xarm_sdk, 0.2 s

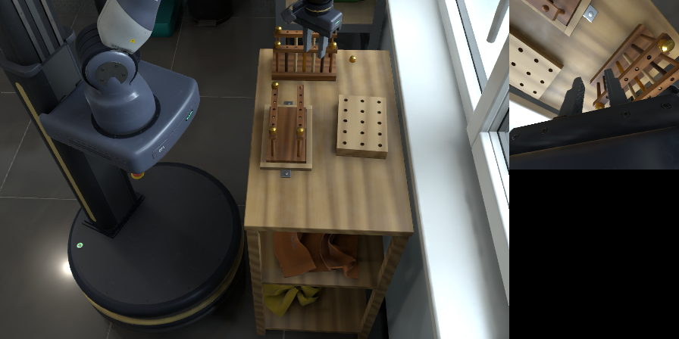R 385 362 142, 0 0 -100, -98 20 0, 32. Base. Camera 749 -577 992, -31 51 -80, 88 47 -4
arm.set_servo_cartesian([384.7, 361.9, 142.3, -179.9, -0.2, -101.6])
arm.set_gripper_position(247)
base.move(0.0, 0.0, 0.0)

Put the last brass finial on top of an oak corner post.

arm.set_servo_cartesian([397.1, 396.5, 141.6, -179.9, -0.2, -110.6])
base.move(-0.1, 0.1, 0.0)
